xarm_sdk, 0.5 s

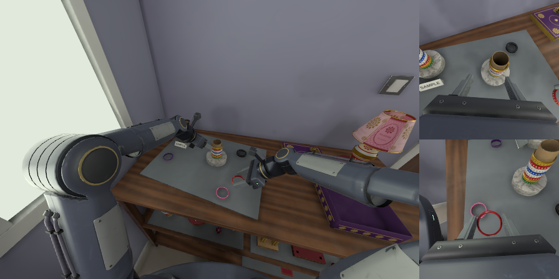R 426 -108 96, 22 61 -77, 94 -35 -1, 56. L 594 48 148, 48 -43 -76, -67 -74 0, 72. Base. Camera 58 2 598, 79 3 -62, 3 -100 0
right.set_servo_cartesian([426.0, -108.0, 96.0, -179.5, -40.1, 69.3])
right.set_gripper_position(436)
left.set_servo_cartesian([594.1, 47.9, 147.8, 179.9, -40.3, -42.1])
left.set_gripper_position(558)
base.move(0.0, 0.0, 0.0)

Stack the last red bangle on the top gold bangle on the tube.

right.set_servo_cartesian([525.5, -62.0, 150.1, -179.7, -40.5, 68.4])
right.set_gripper_position(360)
left.set_servo_cartesian([601.7, 116.2, 123.4, 179.8, -40.2, -39.0])
base.move(-0.1, 0.0, 0.0)
